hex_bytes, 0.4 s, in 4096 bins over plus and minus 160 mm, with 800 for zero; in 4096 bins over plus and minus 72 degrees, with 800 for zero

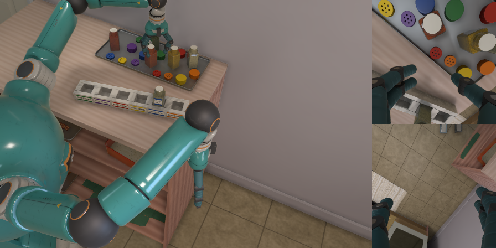R 80 798 505, 0 100 0, -20 0 98, 126, tips 0 -75 146, 12 74 147, -12 74 147. L -44 928 1171, 1 100 0, 97 -1 25, 54, tips 0 36 145, 12 -35 146, -12 -35 146. Base. Camera 1947, 6 76 65, 100 -8 0

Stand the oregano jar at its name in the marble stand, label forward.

800800800800800800000800800800800800800800800800D5F8CC81180480C66790F800800800800800800800800800800800800
